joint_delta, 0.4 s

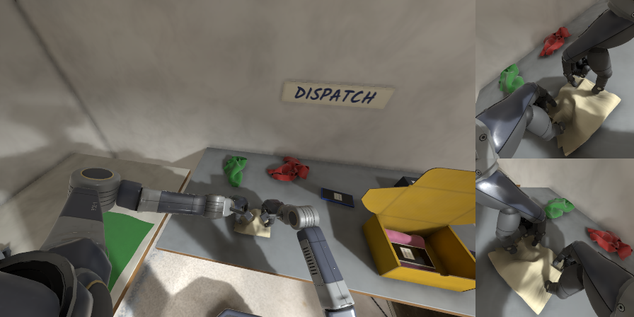R joints 12 13 -31 90 18 -63 3, 490 -33 18, -7 21 -97, 94 33 0, 22, tips 15 21 124, 15 72 126, 7 43 75, -10 41 66, -21 39 60. L joints 36 72 -121 93 28 -37 82, 486 59 19, -5 -18 -98, -96 27 0, 22, tips 15 -21 124, 15 -73 125, 6 -43 74, -10 -40 66, -22 -40 59. Torso joints 616. Base. Head 10 42. Camera 115 15 684, 73 13 -67, 17 -98 0

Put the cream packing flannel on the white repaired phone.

R500501500497500499501491t500507500i500492500m500500500r500500500l500500500 L499499499498500500500491t500494500i500507500m500500500r500500499l500500499 B500500500
